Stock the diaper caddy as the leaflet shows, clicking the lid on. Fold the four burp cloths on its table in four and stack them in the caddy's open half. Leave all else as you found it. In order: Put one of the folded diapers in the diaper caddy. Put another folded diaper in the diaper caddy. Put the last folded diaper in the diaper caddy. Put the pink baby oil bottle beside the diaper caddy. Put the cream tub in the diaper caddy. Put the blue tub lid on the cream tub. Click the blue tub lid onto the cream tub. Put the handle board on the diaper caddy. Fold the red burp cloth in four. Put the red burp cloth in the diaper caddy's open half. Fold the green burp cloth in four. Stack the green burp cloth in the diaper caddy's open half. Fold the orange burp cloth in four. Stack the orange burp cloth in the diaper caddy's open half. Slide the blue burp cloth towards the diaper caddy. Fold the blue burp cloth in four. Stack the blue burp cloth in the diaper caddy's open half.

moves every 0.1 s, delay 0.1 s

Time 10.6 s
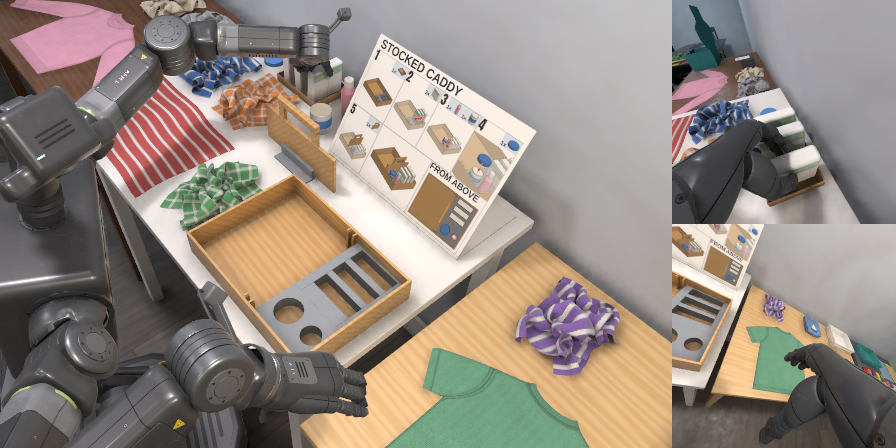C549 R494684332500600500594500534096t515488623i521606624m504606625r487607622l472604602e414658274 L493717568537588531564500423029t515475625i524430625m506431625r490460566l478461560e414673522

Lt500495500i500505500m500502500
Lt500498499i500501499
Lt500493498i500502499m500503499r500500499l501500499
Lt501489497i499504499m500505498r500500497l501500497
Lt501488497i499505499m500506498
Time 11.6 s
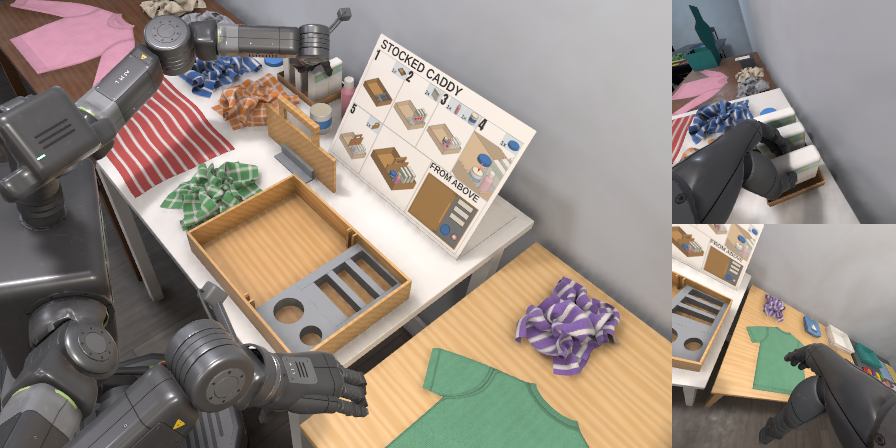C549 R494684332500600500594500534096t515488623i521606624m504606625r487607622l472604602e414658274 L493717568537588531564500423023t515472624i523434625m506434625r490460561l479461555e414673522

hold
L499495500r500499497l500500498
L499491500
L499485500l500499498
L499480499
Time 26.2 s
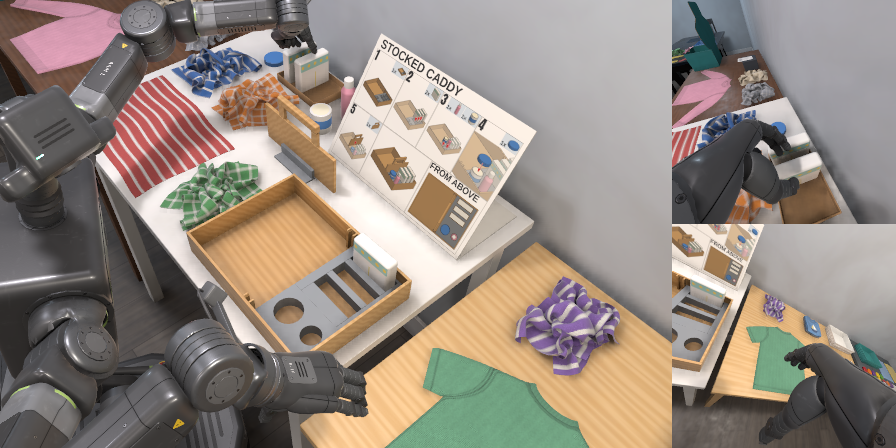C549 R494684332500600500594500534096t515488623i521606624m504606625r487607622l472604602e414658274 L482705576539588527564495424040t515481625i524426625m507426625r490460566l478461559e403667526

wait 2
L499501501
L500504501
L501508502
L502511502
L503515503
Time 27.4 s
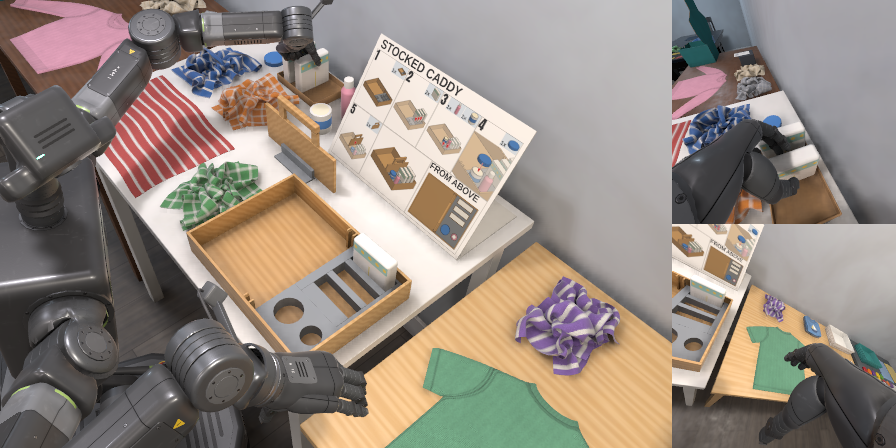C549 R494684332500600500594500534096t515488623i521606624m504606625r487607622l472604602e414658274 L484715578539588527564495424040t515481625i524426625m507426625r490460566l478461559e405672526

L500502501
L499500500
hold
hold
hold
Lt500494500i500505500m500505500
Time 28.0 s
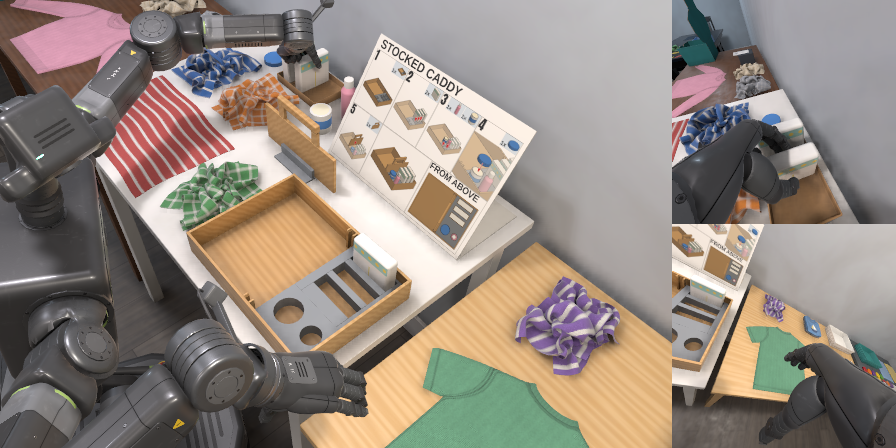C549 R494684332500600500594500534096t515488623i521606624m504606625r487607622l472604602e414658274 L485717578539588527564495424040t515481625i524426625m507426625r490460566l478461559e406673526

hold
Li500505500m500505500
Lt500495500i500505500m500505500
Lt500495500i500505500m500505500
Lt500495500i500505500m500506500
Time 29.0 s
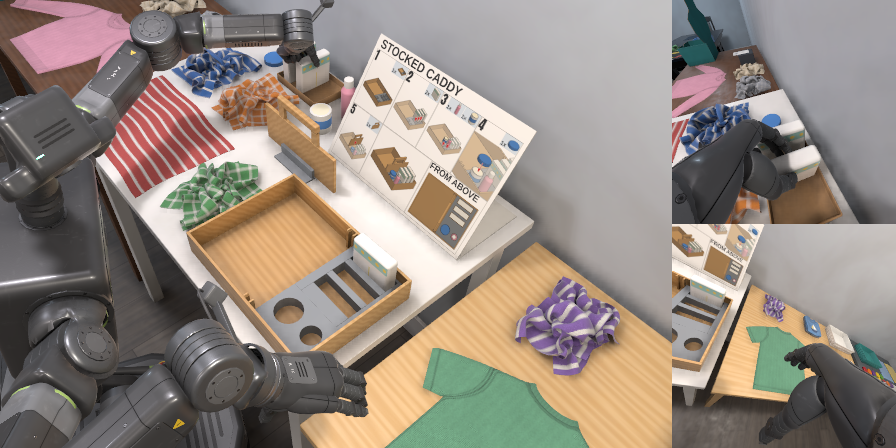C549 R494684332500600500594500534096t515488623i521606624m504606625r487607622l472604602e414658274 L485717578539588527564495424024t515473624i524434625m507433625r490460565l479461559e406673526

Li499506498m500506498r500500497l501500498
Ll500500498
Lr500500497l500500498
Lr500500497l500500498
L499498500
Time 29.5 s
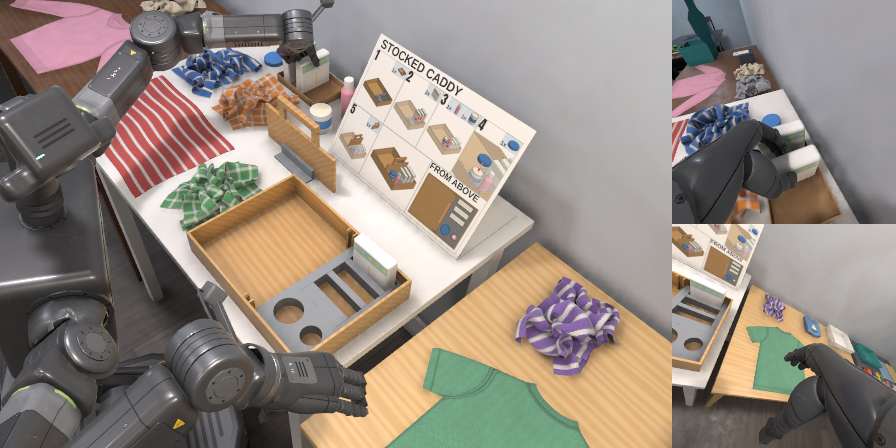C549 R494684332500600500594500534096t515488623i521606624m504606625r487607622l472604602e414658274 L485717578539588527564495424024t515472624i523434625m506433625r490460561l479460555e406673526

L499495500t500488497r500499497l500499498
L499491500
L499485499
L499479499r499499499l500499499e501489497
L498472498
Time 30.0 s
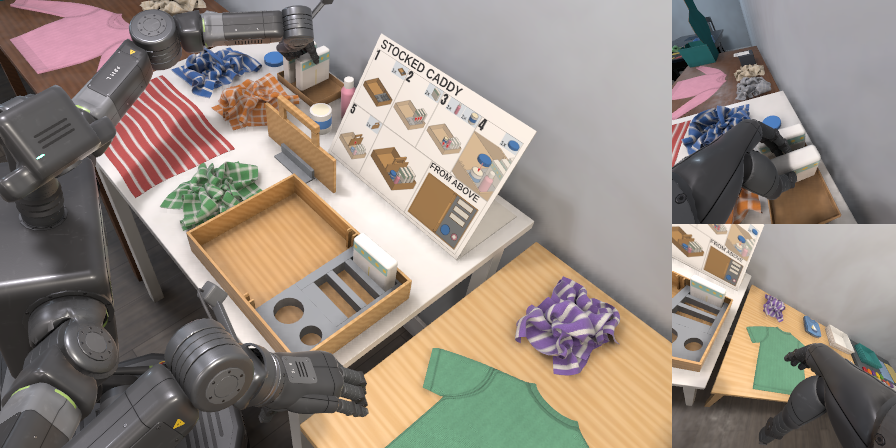C549 R494684332500600500594500534096t515488623i521606624m504606625r487607622l472604602e414658274 L485714578539588527564495424023t515472624i523434625m506433625r490459557l478460552e406672526

L495466497
L492463494r500498499l500499499
L490460492
L487459487501502500500
L485461481501504500500e481483501
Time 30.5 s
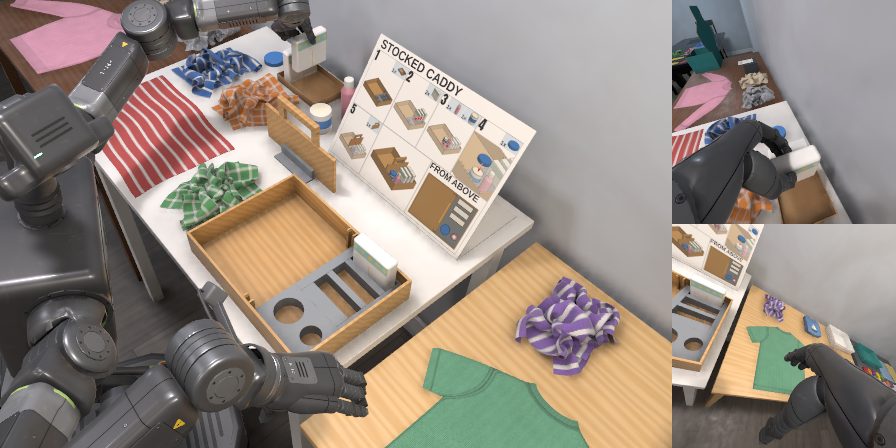C549 R494684332500600500594500534096t515488623i521606624m504606625r487607622l472604602e414657274 L483700576539588527564495423023t515472624i523434625m506433625r490457556l478458551e404665525

L483465476501508501500e476483502
L483469471501511501500
L483473467501514501500
L483476464501516501500
L484478463501516501500
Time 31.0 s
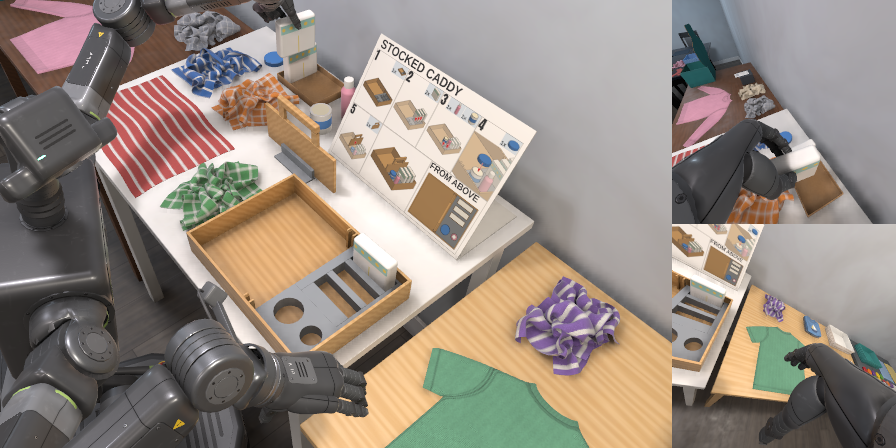C549 R494684332500600500594500534096t515488623i521606624m504606625r487607622l472604602e414658274 L475681563542588523552497414023t515472624i523434625m506433625r490457556l478458551e391658526

L485479461501516501500
L489482459501517501500e481497502
L493487457501517501500e486495500
L499492452500516500500e492495499
L503495450500516500500e498495498
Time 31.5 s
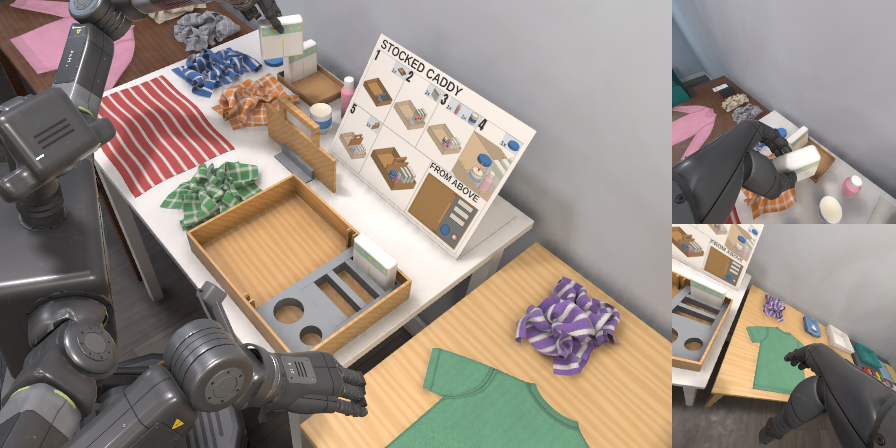C549 R494684332500600500594500534096t515488623i521606624m504606625r487607622l472604602e414658274 L469672542546588512525500403023t515472624i523434625m506433625r490457556l478458551e380657528

L506497448500516500500e503493496
L507499447500516500500e506492495
L507500447499516500500e508493495
L507500447499516500500e510492494
L507500448499516500500e511490492
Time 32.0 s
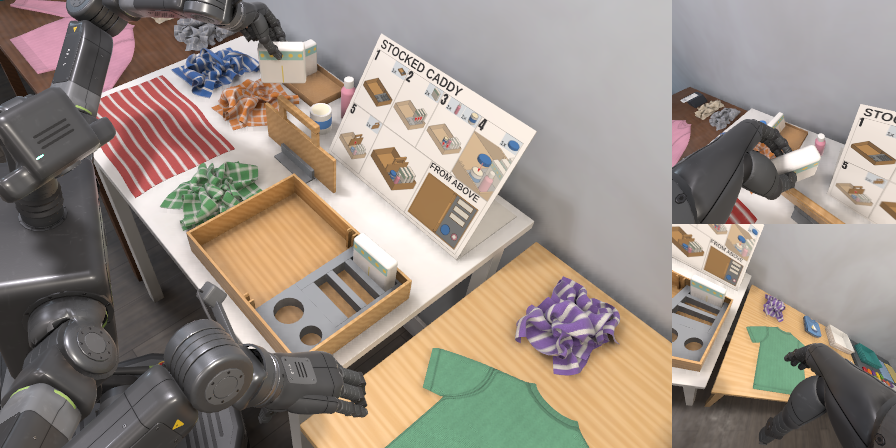C549 R494684332500600500594500534096t515488623i521606624m504606625r487607622l472604602e414658274 L472671515548588499497501400023t515472624i523434625m506433625r490457556l478458551e382653526

L507499448500516500500
L507499448500515500500
L508500448500515501500
L510502448499515501500e519488487
L512503450499514500500e520488486
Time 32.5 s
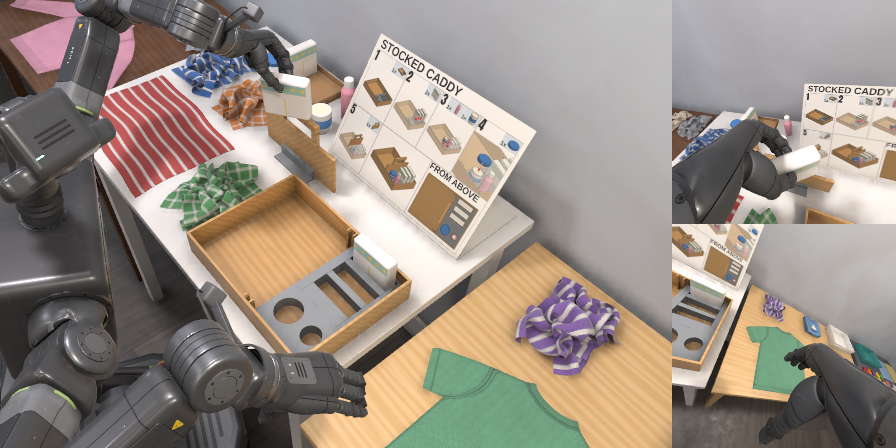C549 R494684332500600500594500534096t515488623i521606624m504606625r487607622l472604602e414658274 L476671487546588487470501404023t515472624i523434625m506433625r490457556l478458551e389648521

L516506451499513500500e524490484
L519509453499512500500e529493482
L522511453499512501500e531495481
L523511454498511501500e532496479
L523513454498510501500e532497477
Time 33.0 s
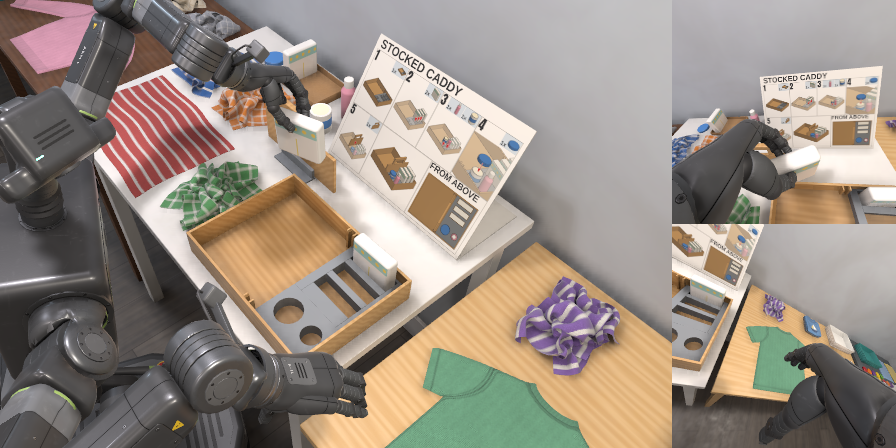C549 R494684332500600500594500534096t515488623i521606624m504606625r487607622l472604602e414658274 L484675462540588476450499414023t515472624i523434625m506433625r490457556l478458551e403643512

L523512455499510500500e531499476
L523512454499510500500e531501475
L523512455499510500500e531504474
L523512455498510500500e530505472
L523513456499511500500e528506472
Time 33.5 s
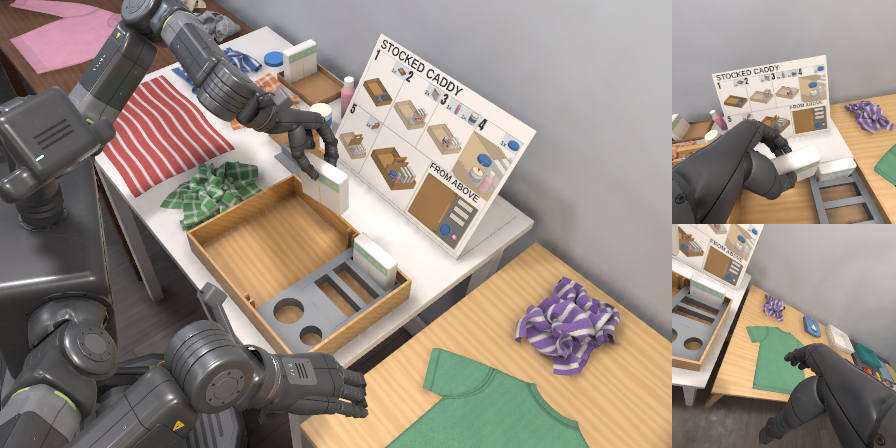C549 R494684332500600500594500534096t515488623i521606624m504606625r487607622l472604602e414658274 L496682437534588468435497424023t515472624i523434625m506433625r490457556l478458551e419643499

L521514461499509500500e525507474
L518517467499507500500e522509477
L514520476499505500500t499489497i500506499
L511523484499503500500
R499498501 L508525492
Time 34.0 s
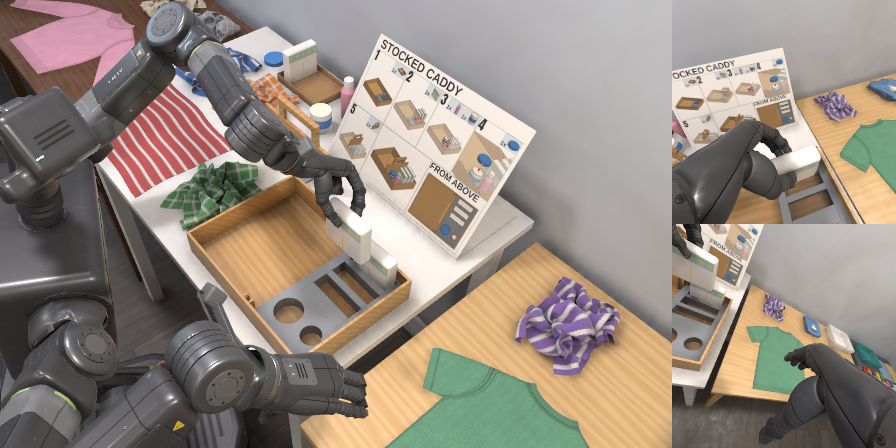C549 R494684332500600500594500534096t515488623i521606624m504606625r487607622l472604602e414658274 L507690418528588462425495434023t514472624i524434625m506433625r490457556l478458551e432647487

L507526496
L505525497
L504521497t502488497i499504499
L503515499e504504496
L501510500e502502498
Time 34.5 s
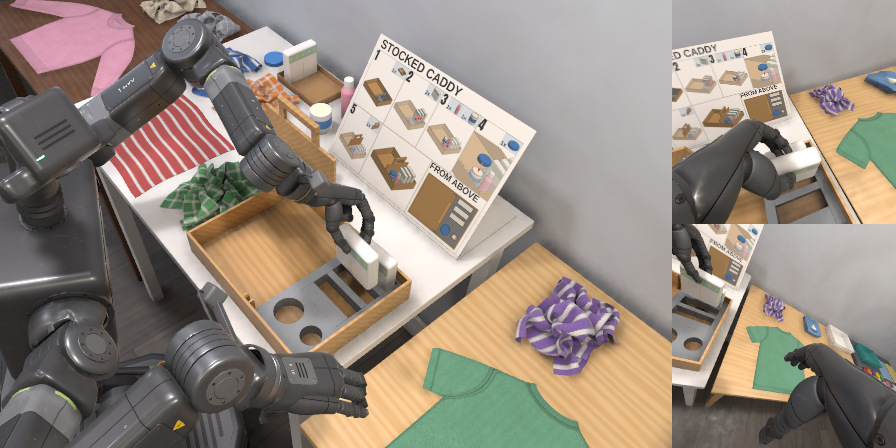C549 R494684332500600500594500534096t515488623i521606624m504606625r487607622l472604602e414658274 L511703414527588461424495435023t513472624i524435625m506433625r490457556l478458551e437654485

L500503500
hold
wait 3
L498499501
hold
hold
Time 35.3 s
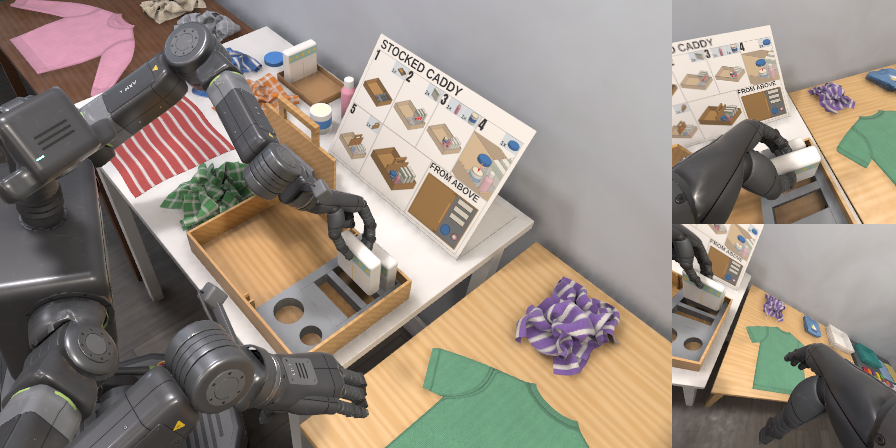C549 R494684332500600500594500534096t515488623i521606624m504606625r487607622l472604602e414658274 L512706414527588461424495435023t514472624i524434626m506433625r490457556l478458551e438654484

hold
L499499501
L499500501
L498501501
L498503500499499501500
L498505500
L498507500499499501500
L498509500t502489497i500506498
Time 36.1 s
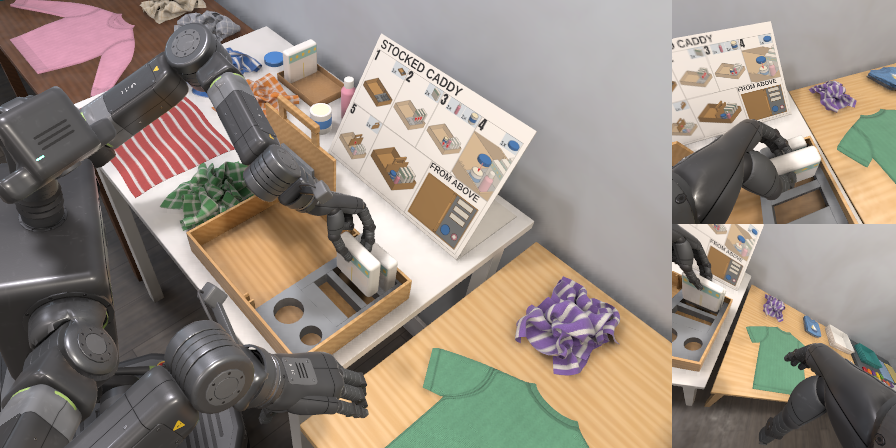C549 R494684332500600500594500534096t515488623i521606624m504606625r487607622l472604602e414658274 L511708414527588461425493434023t514472624i524434626m506433625r490457556l478458551e438655484

L499510500
L499511500
L499510501
L498509501
L498511501
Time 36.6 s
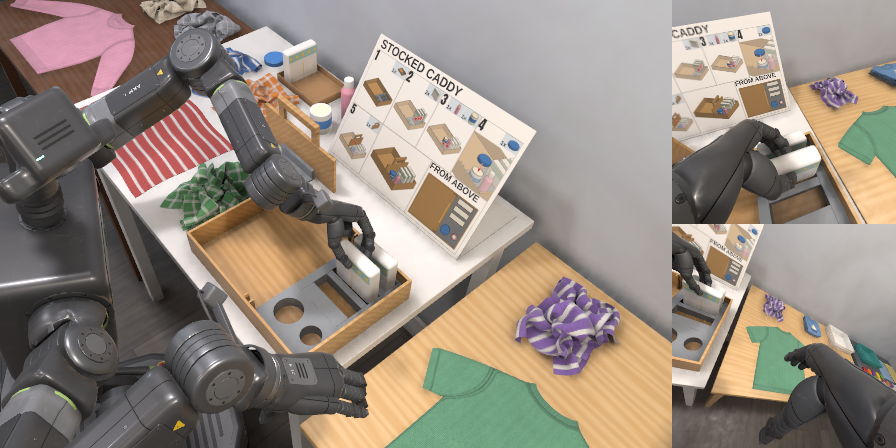C549 R494684332500600500594500534096t515488623i521606624m504606625r487607622l472604602e414658274 L511713414527588460425493434023t515473624i524435625m507434625r490457556l478458551e440657484

L499512501
L500512501499499502500
hold
hold
L499510500
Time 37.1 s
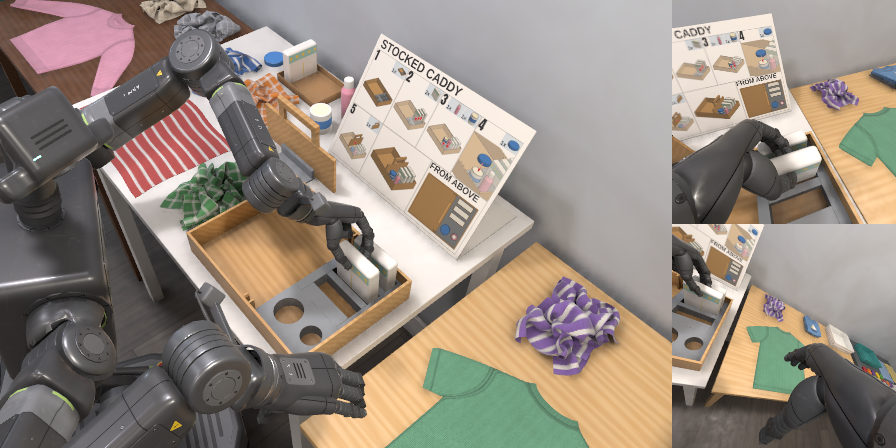C549 R494684332500600500594500534096t515488623i521606624m504606625r487607622l472604602e414658274 L511713414529588461425495433023t515473624i524435625m508434625r490457556l478458551e440658484

L499509500
L500506501
L500504501
L499501501499500502500e499498500
L498499500e499497499
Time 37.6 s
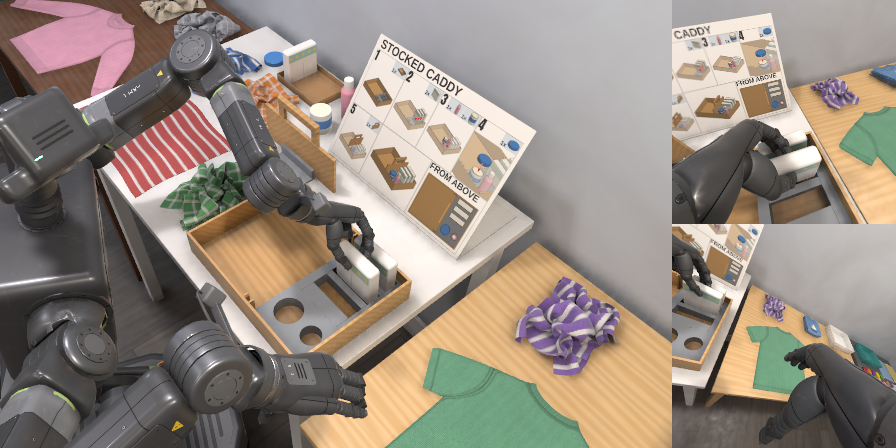C549 R494684332500600500594500534096t515488623i521606624m504606625r487607622l472604602e414658274 L511713414528588461425495434023t515473624i524435625m507434625r490457556l478458551e440658484

L497498499500500500500e499496498
L497498499501500498500
L496499499502500497500
L496500499502500497500
L497501499502500497500
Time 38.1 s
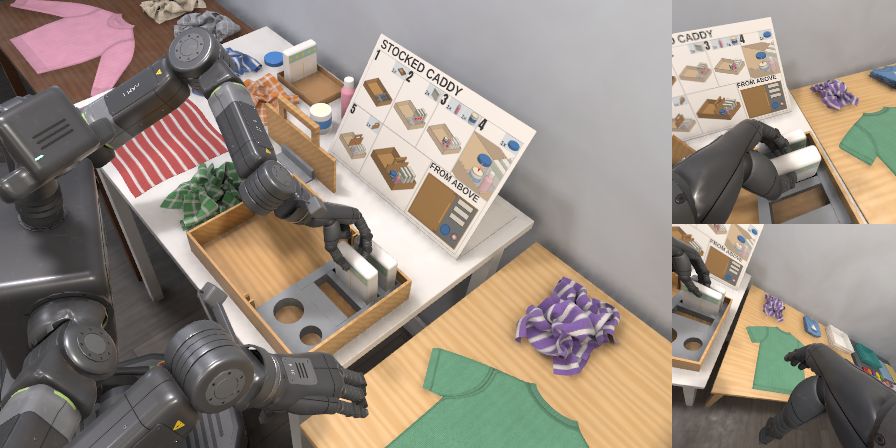C549 R494684332500600500594500534096t515488623i521606624m504606625r487607622l472604602e414657274 L510713413530588463425498434023t515473624i524435625m506434625r490457556l478458551e439656483

L498503499502500498500
L498505500
L498506500
L499504501
L499502501
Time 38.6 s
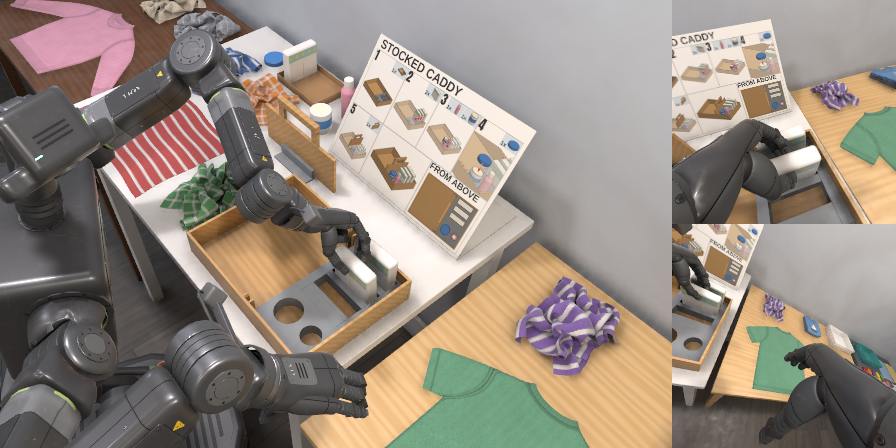C549 R494684332500600500594500534096t515488623i521606624m504606625r487607622l472604602e414657274 L510715413532588465425501434023t515473624i524435625m506434625r490457556l478458551e440656482

L499501501500500499500
hold
hold
hold
Lt500494499i499503500m500503499
Lt500501500i500501500m500501500
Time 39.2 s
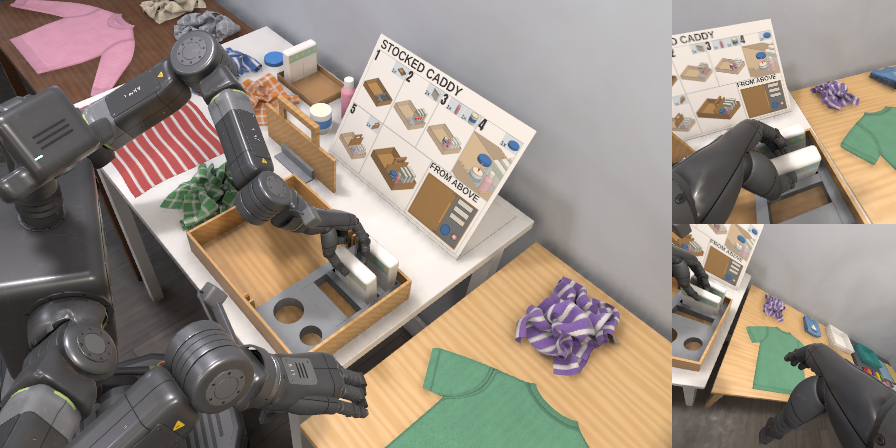C549 R494684332500600500594500534096t515488623i521606624m504606625r487607622l472604602e414657274 L510716413533588465425502434023t515473624i524435625m506434625r490457556l478458551e440657482

Li500499500m500499500
Lt500501500i500498500m500498500
Lt500501500i500497500m500497500
Lt500502500i500497500m500497500
Lt500503500m500497500
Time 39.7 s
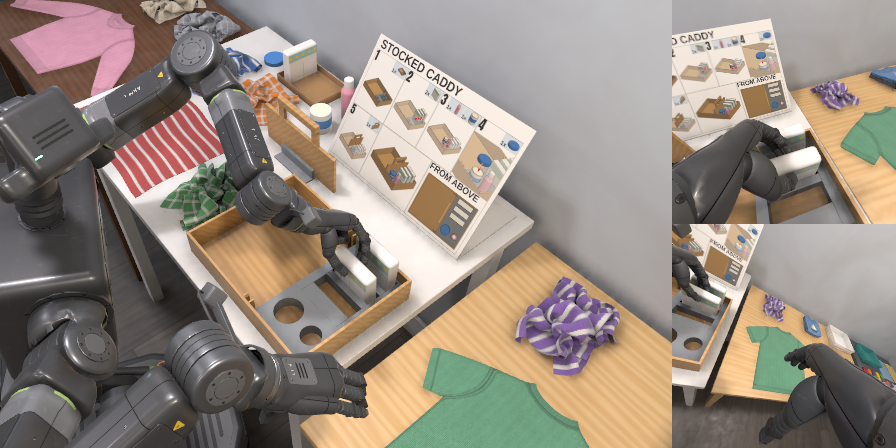C549 R494684332500600500594500534096t515488623i521606624m504606625r487607622l472604602e414657274 L510716413533588465425502434027t515475624i524433625m507432625r490457556l478458551e440657482

hold
hold
hold
hold
hold
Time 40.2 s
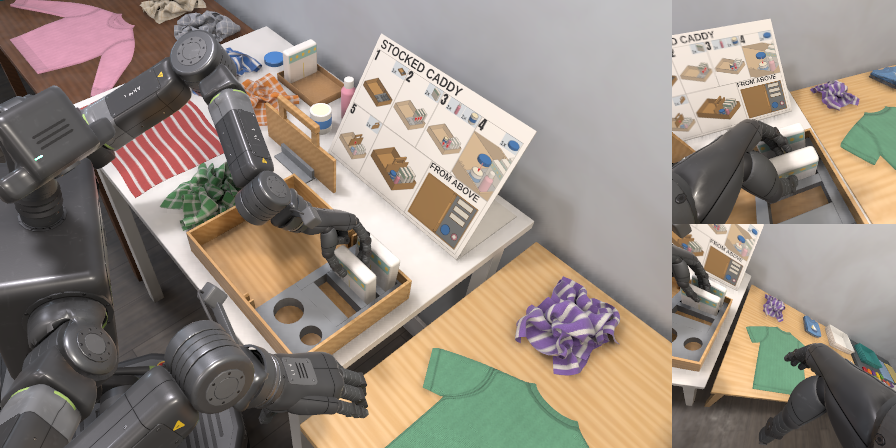C549 R494684332500600500594500534096t515488623i521606624m504606625r487607622l472604602e414657274 L510716413533588465425502434033t514478624i524430625m507429625r490457556l478458551e440657482

L499498501
L499496501
L500493501
L500491501
L500489501
L499487501
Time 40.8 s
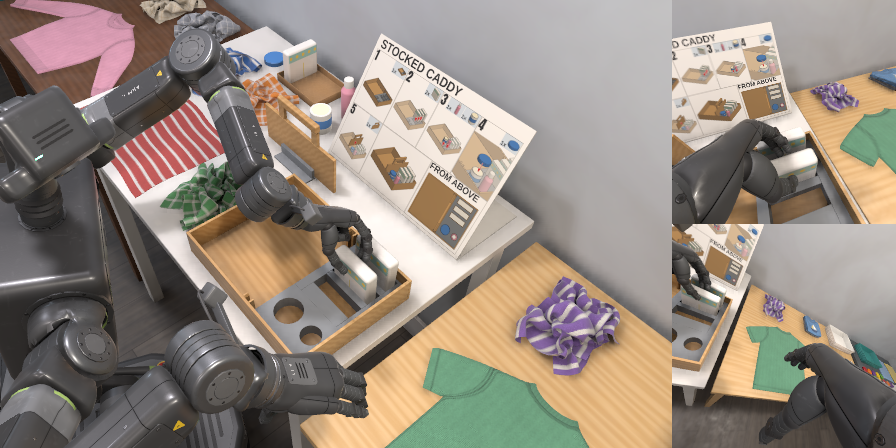C549 R494684332500600500594500534096t515488623i521606624m504606625r487607622l472604602e414657274 L510714413533588465425502434033t514478624i524430625m507428625r490457556l478458551e440656482

L499486501i500499500r500501502l500501501
L500487502r500504504l501503503e496491497
L500489502r500501505l501502506e497494499
L499492501i499499500r500501503l501501504e499497498
L499495501r500499505l500500502
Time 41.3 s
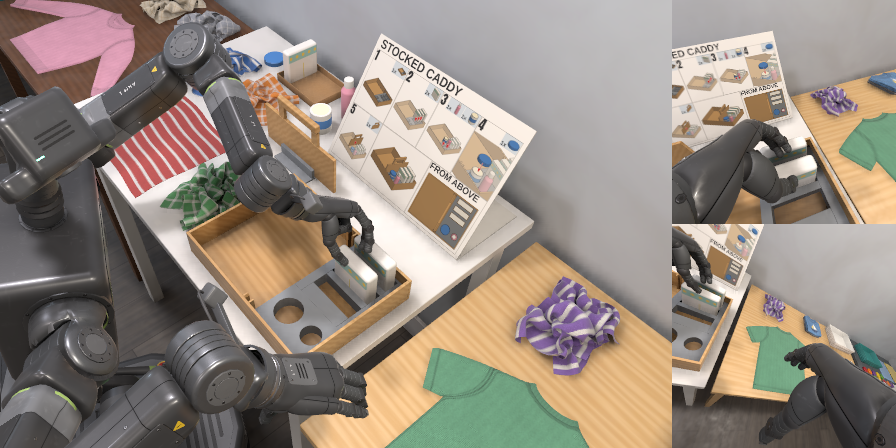C549 R494684332500600500594500534096t515488623i521606624m504606625r487607622l472604602e414658274 L510708413533588465425502434034t514478624i524429625m507428625r490459560l478460555e438653482

L499498501l500500502
hold
Lr500500502
Ll500500502
L498499501t501503500i500497500m500497500
L496497505500499500500t501507500i500493500m500493500r500501501
L493493511500497500500l501500501
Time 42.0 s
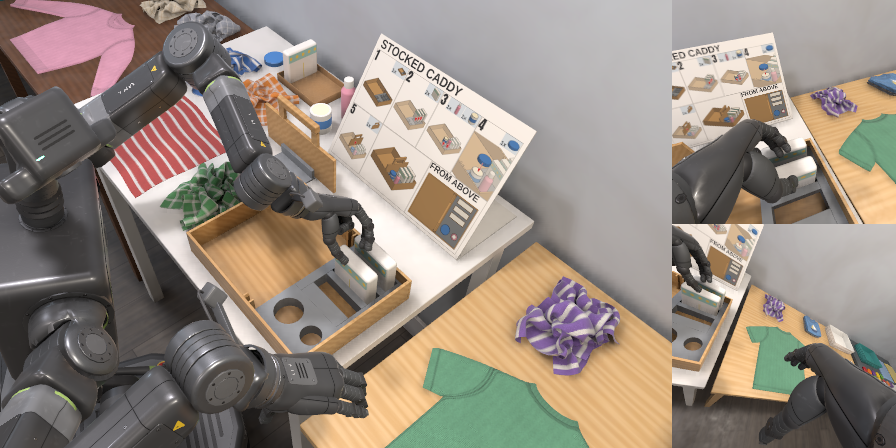C549 R494684332500600500594500534096t515488623i521606624m504606625r487607622l472604602e414658274 L510707413533588465425502434035t515478624i523428625m507428625r490459565l478460559e438653482

L488489520500495500500
L483485527500494500500
L478482535499492500500e478486523
L475479540499490500500
L473478543500490501500
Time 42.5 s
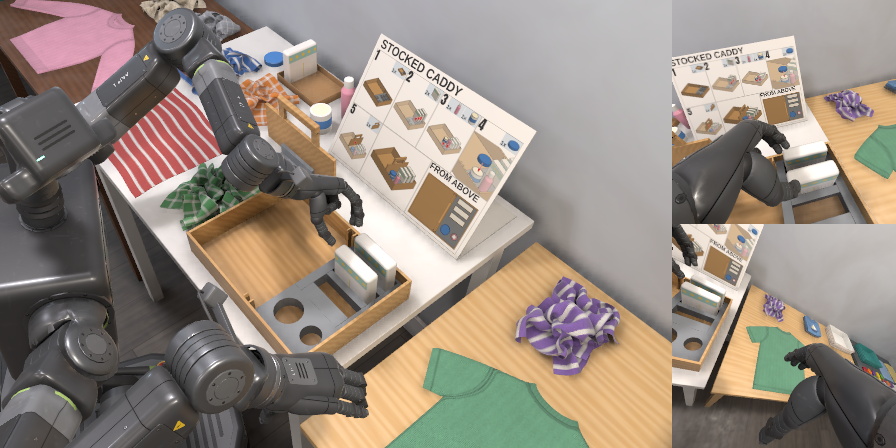C549 R494684332500600500594500534096t515488623i521606624m504606625r487607622l472604602e414658274 L504702424536588468432501427048t515485624i523422625m507422625r490460566l479460560e432649490

L473477543500490501500
L473477543500490500500e469490525
L474478543500489500500e468490523
L474479543500490501500e468493521
L475480543500490501500e467497523
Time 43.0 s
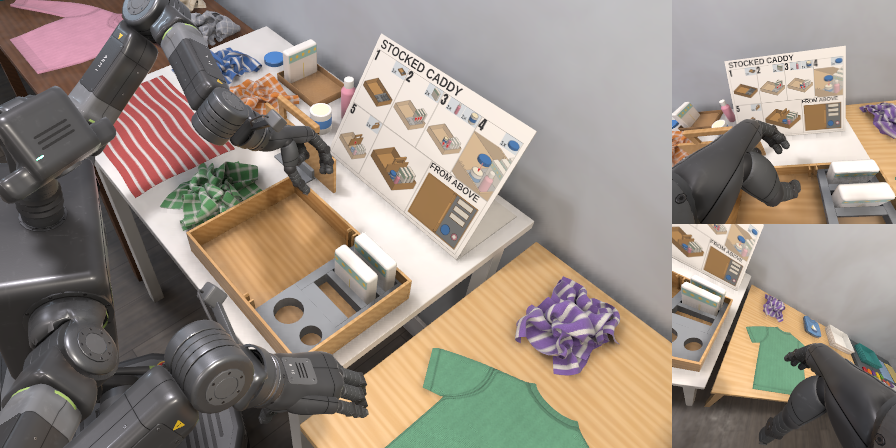C549 R494684332500600500594500534096t515488623i521606624m504606625r487607622l472604602e414658274 L491691446541587474446501416048t515485624i523422625m507422625r490460566l479460560e416644504

L477483544500489501500e469500521
L480486547500488500500e470503520
L483491549500487500500e473506519
L486495550500486500500e476509518
L489497551500486500500e478510516
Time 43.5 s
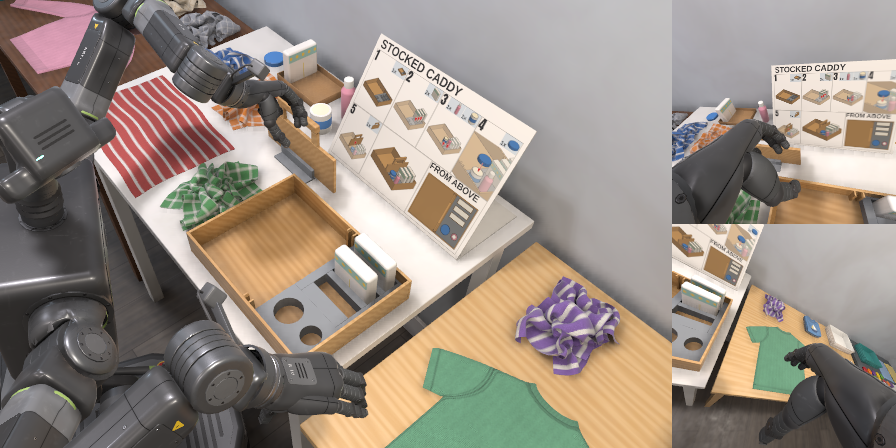C549 R494684332500600500594500534096t515488623i521606624m504606625r487607622l472604602e414658274 L480683469545588483464500407048t515485624i523422625m507422625r490460566l479460560e400645515

L490500552500486501500e479511515
L490500554500485500500e480512514
L490500553500485500500e481512513
L490500553500485500500e483513512
L490500553501486500500e484512510
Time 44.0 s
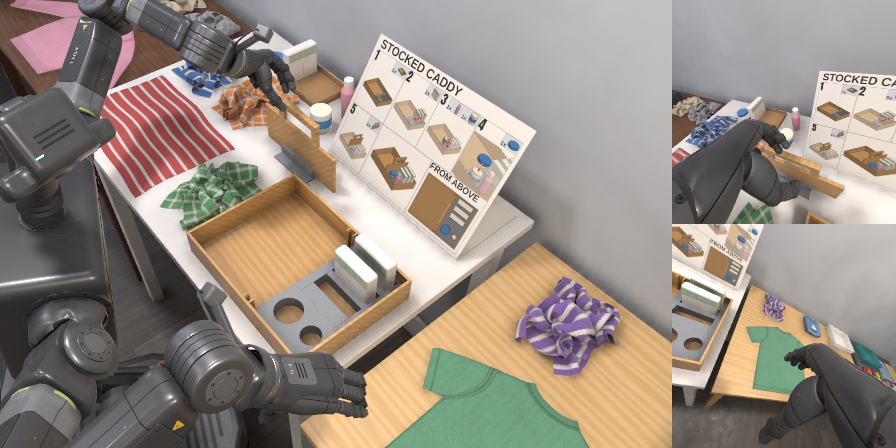C549 R494684332500600500594500534096t515488623i521606624m504606625r487607622l472604602e414658274 L475683496548588494489499401048t515485624i523422625m507422625r490460566l479460560e388651523

L490501553501485500500e485512509
L491500552500485500500e487511508
L491500552500485500500e489510507
L491501553501485500500e490509506
L491502552501486500500e492509505
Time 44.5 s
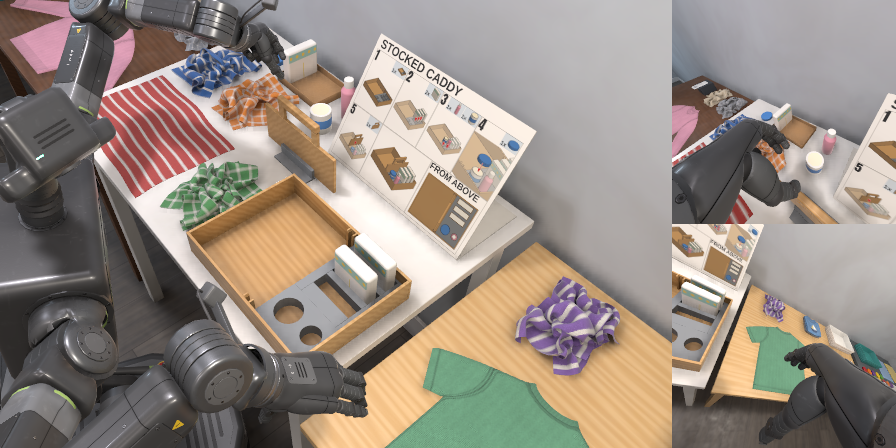C549 R494683332500600500594500534096t515488623i521606624m504606625r487607622l472604602e414658274 L470683523547588506514499401048t515485624i523422625m507422625r490460566l479460560e381657528

L493503551500486500500e495508504
L496506550500486500500e499507503
L499510547500487500500e504506502
L503515544499488499500e507507502
L505518542499489499500e510508502
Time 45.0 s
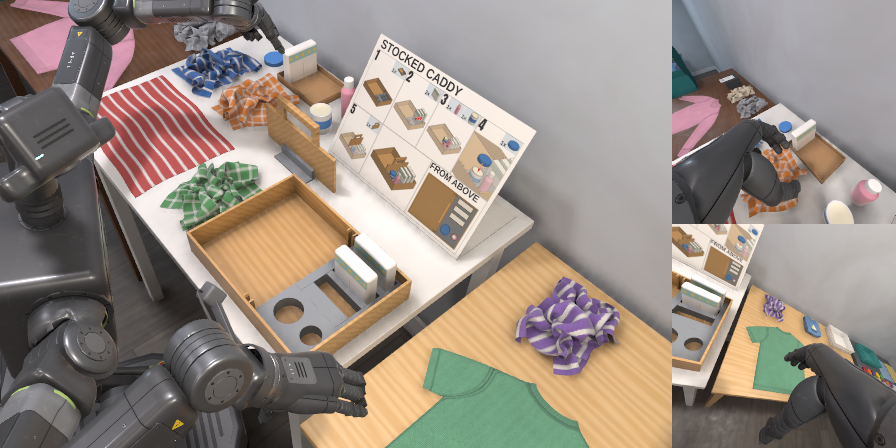C549 R494684332500600500594500534096t515488623i521606624m504606625r487607622l472604602e414658274 L467686550544588517538499407048t515485624i523422625m507422625r490460566l479460560e379661530

L507520541499490499500e513505500
L508521541500490499500
L509522541499489499500
L509522539499490499500
L508520536499491499500
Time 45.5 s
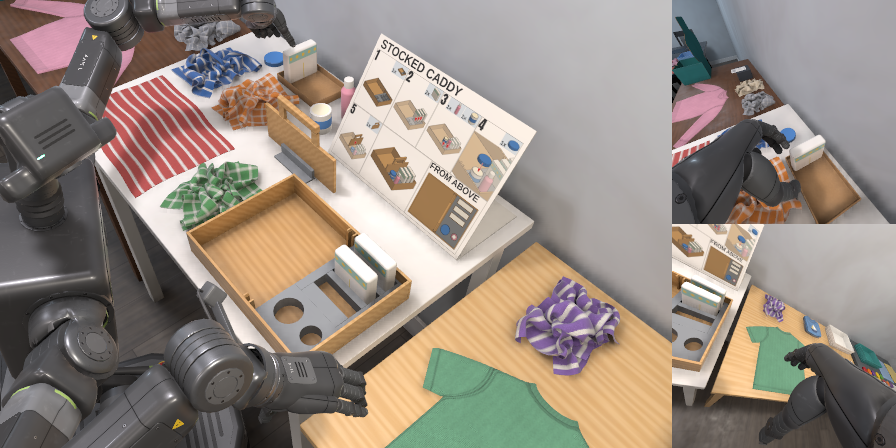C549 R494684332500600500594500534096t515488623i521606624m504606625r487607622l472604602e414658274 L470696571542588523554497416048t515485624i523422625m507422625r490460566l479460560e387664530

L506516530500492499500
L504511521500494499500
L502507513
L501502506500498500500
L500500502500499500500
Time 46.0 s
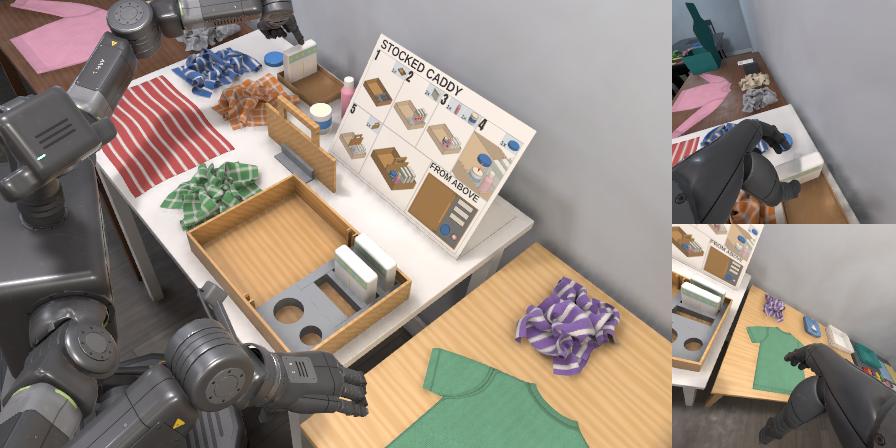C549 R494684332500600500594500534096t515488623i521606624m504606625r487607622l472604602e414658274 L473705585539588527564495423048t515485624i523422625m507422625r490460566l479460560e396667529

hold
hold
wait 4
L500499499
hold
hold
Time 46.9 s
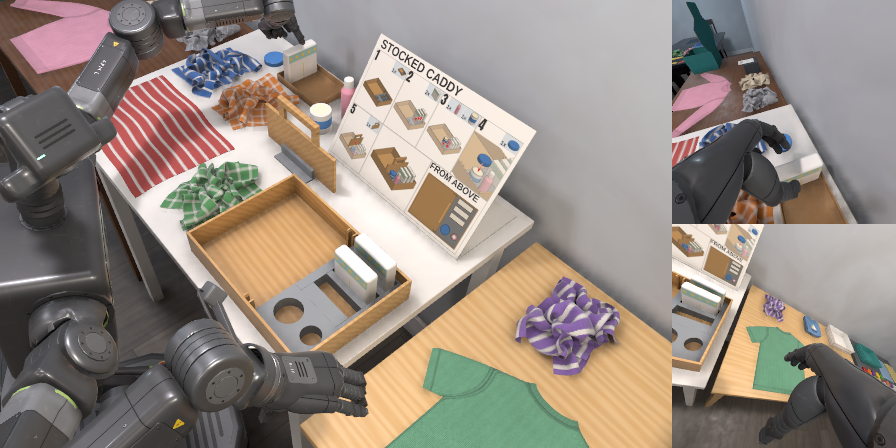C549 R494684332500600500594500534096t515488623i521606624m504606625r487607622l472604602e414658274 L474705586539588527564495424048t515485624i523422625m507422625r490460566l479460560e396668528

hold
L499501500
L500504501
L501508502
L502511502
L503515503e504502499
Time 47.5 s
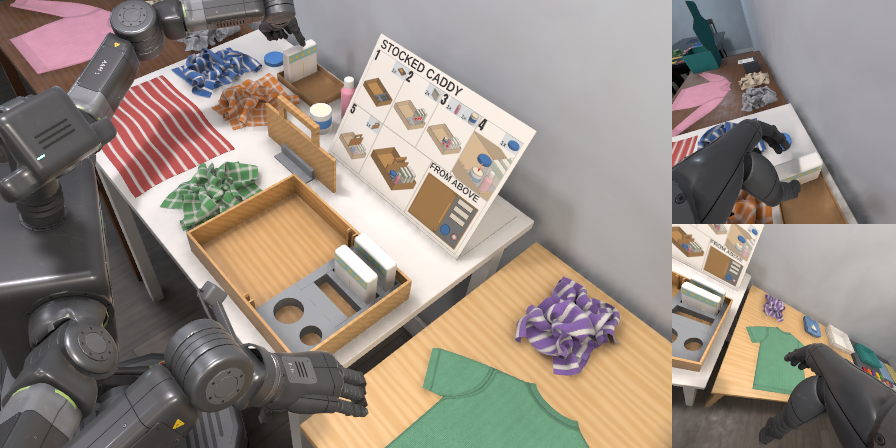C549 R494684332500600500594500534096t515488623i521606624m504606625r487607622l472604602e414658274 L474707586539588527564495424048t515485624i523422625m507422625r490460566l479460560e397668528

L503518504e505505500
L503516503e504506500
L502514502
L502509502
L501507501
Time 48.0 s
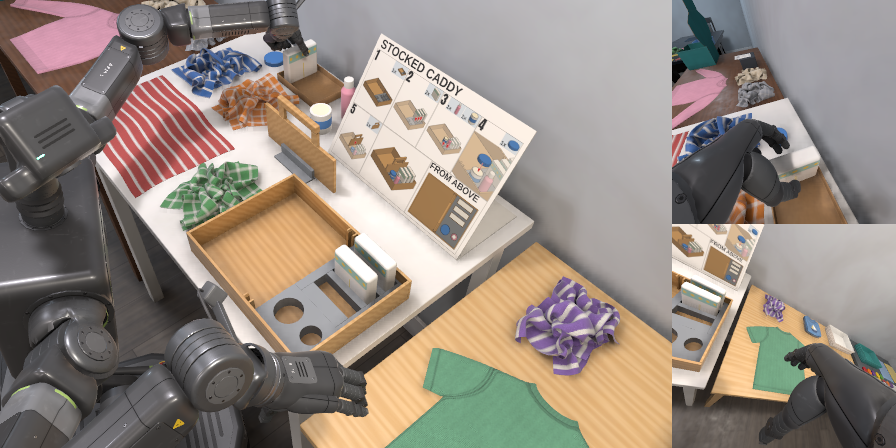C549 R494684332500600500594500534096t515488623i521606624m504606625r487607622l472604602e414658274 L476715588539588527564495424048t515485624i523422625m507422625r490460566l479460560e399671528

L500502500
hold
hold
Lt500494500i500505500m500505500
L499499500
Lt500494500i500505500m500505500
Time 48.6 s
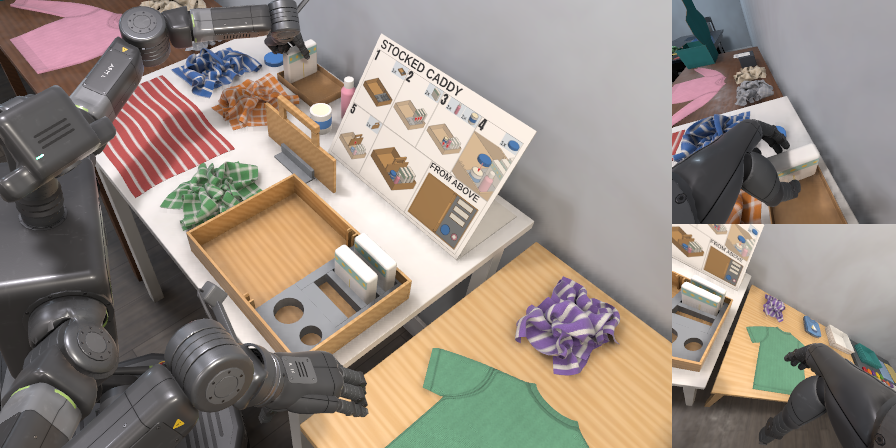C549 R494684332500600500594500534096t515488623i521606624m504606625r487607622l472604602e414658274 L476717588539588527564495424046t515484624i523423625m507422625r490460566l479460560e400672529

Lt500496500i500505500m500505500
Lt500496500i500505500m500505500
Lt500496500i500505500m500505500
Lt500496500i500505500m500505500
Lt499496500i500505500m500505500
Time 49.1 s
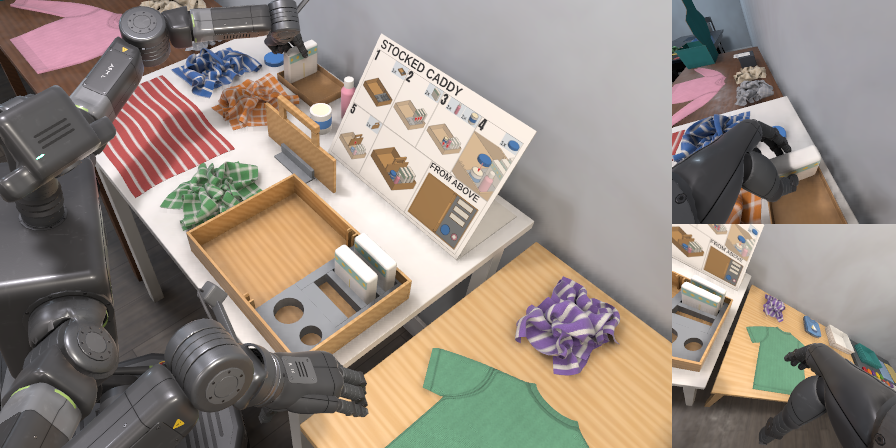C549 R494684332500600500594500534096t515488623i521606624m504606625r487607622l472604602e414658274 L476717588539588527564495424030t516476624i523431625m507431625r490460566l479460560e400672529

Lt499496500i500505500m500506500
Lt500499500i500501500m500501500
Lt500494498i500502499m500502498r500500499l500500499
Lt501489497i500503499m499504498r500500497l500500497
Lt501487496i499505498m499506497
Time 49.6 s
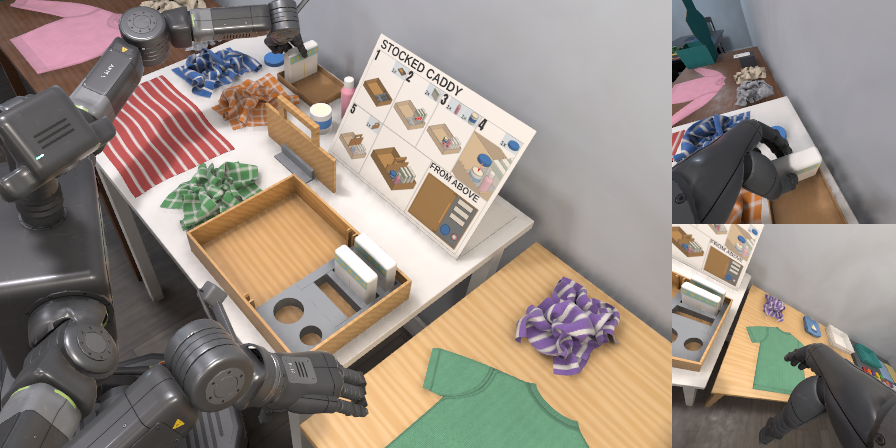C549 R494684332500600500594500534096t515488623i521606624m504606625r487607622l472604602e414658274 L476717588539588527564495424026t515475625i524435626m507434626r490460566l479460559e400672529

Lt501488497r500500497
Li499506499r500500497l501499498
Li499506499m500506498l501499498
Lr500500497l501499498
Lr500500497l500500498
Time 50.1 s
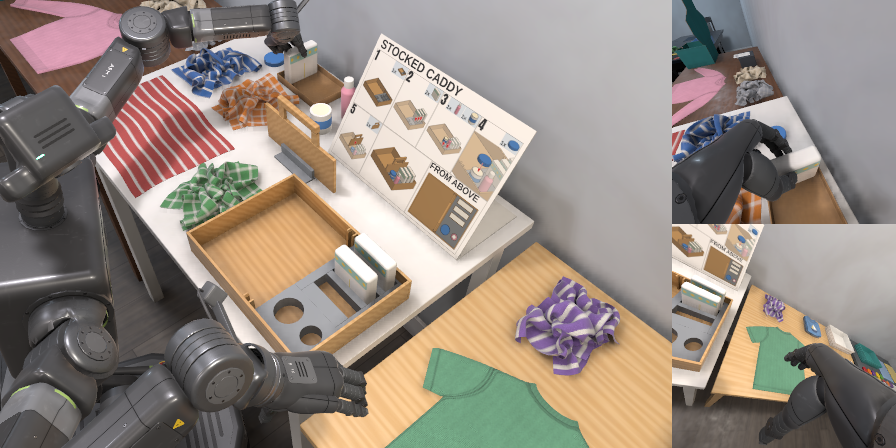C549 R494684332500600500594500534096t515488623i521606624m504606625r487607622l472604602e414658274 L476717588539588527564495424023t515473624i523435626m506434625r490460561l479459555e400672529

hold
L499498500r500499497l500500498
L499495500
L499491500
L499485499r499499499l500499499
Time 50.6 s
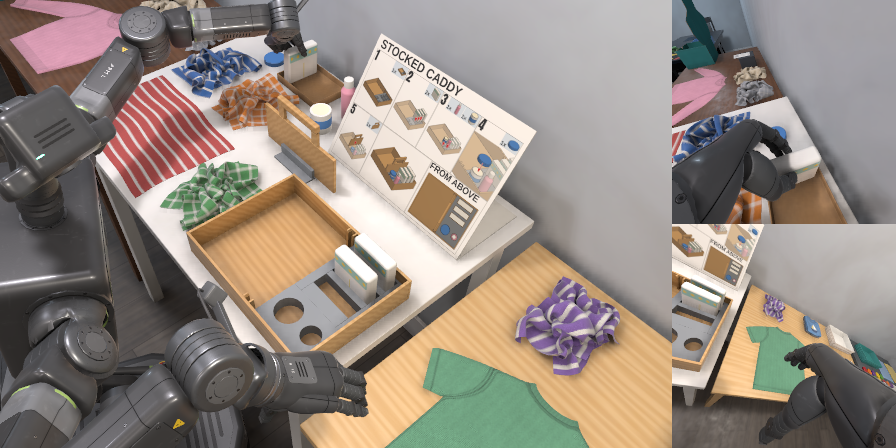C549 R494684332500600500594500534096t515488623i521606624m504606625r487607622l472604602e414658274 L476716588539588527564495424024t515473624i523435626m506434625r490459557l479459552e400672529

L499480499
L498473498
L496468497r500498499l500500499
L493463495e494485497
L490461492e491483497
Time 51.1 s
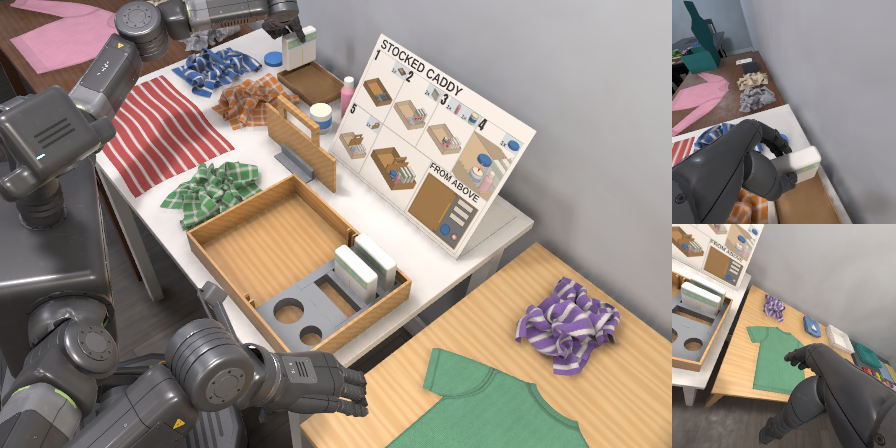C549 R494684332500600500594500534096t515488623i521606624m504606625r487607622l472604602e414658274 L475704588539588527564495424024t515473624i523435626m506434625r490457556l478458551e399668528

L489461486501502500500e485482498
L488462480501504500500
L489465472501507500500
L491470465501509501500
L493474458501513501500
